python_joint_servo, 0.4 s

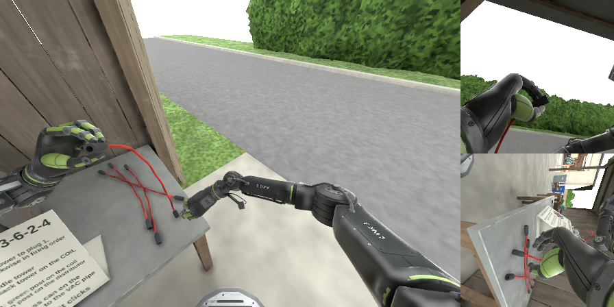R joints 62 13 -89 77 -61 40 48, 428 161 106, 38 66 -65, -86 51 1, 34, tips 15 23 124, 24 71 125, 6 71 125, -10 40 66, -21 39 60. L joints 57 94 -73 113 39 70 92, 338 266 487, -8 -100 2, -50 2 -86, 14, tips 14 -32 124, 23 -61 125, 7 -61 125, -10 -43 56, -22 -42 51. Torso joints 399. Base. Head 0 41. Camera 106 3 676, 75 0 -66, 0 -100 0
right.servo_j([1.080, 0.218, -1.557, 1.336, -1.057, 0.703, 0.838])
right.gripper.move(0.034)
right.move_thumb(0.015, 0.023, 0.124)
right.move_index(0.024, 0.071, 0.125)
right.move_middle(0.006, 0.071, 0.125)
right.move_ring(-0.010, 0.040, 0.066)
right.move_little(-0.021, 0.039, 0.060)
left.servo_j([1.000, 1.644, -1.268, 1.978, 0.689, 1.214, 1.614])
left.gripper.move(0.014)
left.move_thumb(0.014, -0.032, 0.124)
left.move_index(0.023, -0.061, 0.125)
left.move_middle(0.007, -0.061, 0.125)
left.move_ring(-0.010, -0.043, 0.056)
left.move_little(-0.022, -0.042, 0.051)
torso.move(0.399)
base.move(0.000, 0.000, 0.000)
head.move(0.000, 0.720)

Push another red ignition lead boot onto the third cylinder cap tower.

right.move_ring(-0.010, 0.040, 0.065)
left.gripper.move(0.000)
left.move_thumb(0.016, -0.052, 0.117)
left.move_index(0.022, -0.051, 0.122)
left.move_middle(0.006, -0.053, 0.121)
left.move_ring(-0.011, -0.043, 0.056)
left.move_little(-0.021, -0.041, 0.052)
